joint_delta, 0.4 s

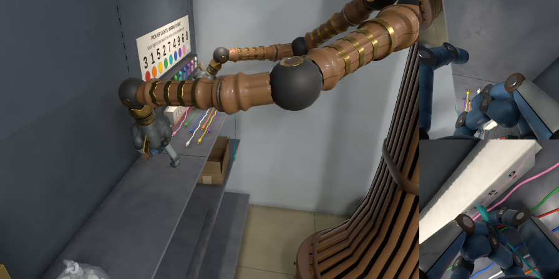R joints 48 53 -79 81 35 -64 -150, 891 -311 1031, 55 0 -84, -84 -2 -55, 0, tips 0 22 146, 8 5 176, 0 -23 107, -13 7 179. L joints 51 77 -92 66 102 -77 -110, 795 376 1105, 0 -40 -92, 52 78 -34, 0, tips 0 -22 141, 54 0 179, 0 22 100, -54 0 179. Torso joints 553. Base. Camera 398 1190 1641, 24 -84 -48, -97 -24 -5

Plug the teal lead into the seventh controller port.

R507495497506493504502500t500512481i491490495m500498504r513493493 L499500500498500500499500t500495494i500500500m500501504r500500500 B500500500
